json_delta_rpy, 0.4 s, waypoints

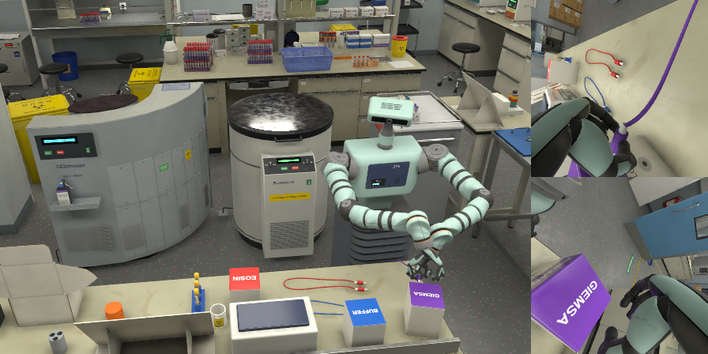R 668 -55 229, 30 -35 -89, 46 87 -19, 19, tips 14 17 91, 14 61 91, 5 37 62. L 545 -17 109, 46 5 -89, 30 93 20, 3, tips 16 -28 89, 15 -49 91, 5 -38 52. Base. Camera 1917 -794 1427, -86 12 -50, 14 99 -1

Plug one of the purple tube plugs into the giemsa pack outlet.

{"right": {"position": {"x": 0.8, "y": -0.2, "z": -10.9}, "grip": 0.25, "thumb": {"thumb_x": 0.2, "thumb_y": -0.4, "thumb_z": -0.2}, "index": {"index_x": -0.2, "index_y": 0.6, "index_z": 0.3}, "middle": {"middle_x": 0.7, "middle_y": 0.2, "middle_z": 0.2}}, "left": {"position": {"x": 0.4, "y": 0.0, "z": -0.2}, "grip": 0.00, "thumb": {"thumb_x": 2.0, "thumb_y": -20.0, "thumb_z": -10.0}, "index": {"index_x": 4.9, "index_y": 19.9, "index_z": -16.8}, "middle": {"middle_x": 0.0, "middle_y": 0.0, "middle_z": -0.1}}, "base": {"forward": 0.1, "left": -0.1, "turn_left": 0.0}}
